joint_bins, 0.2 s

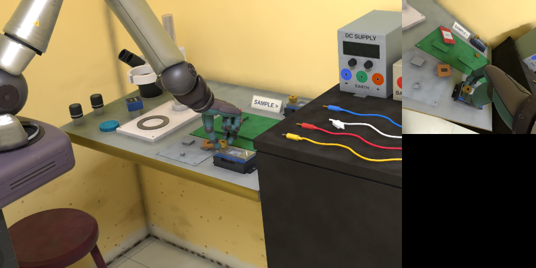R joints 15 43 -18 115 122 26 -134, 496 -187 51, 0 0 -100, 99 -14 0, 17, tips 15 31 124, 24 62 125, 7 64 125, -10 43 56, -22 42 51. Torso joints 668. Camera -593 -1151 742, 66 63 -41, 64 -76 -13

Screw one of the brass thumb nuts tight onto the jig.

92 131 106 133 195 109 132 4 128 128 128 128 128 128 128 128 128 128 128 128 128 128 128 128
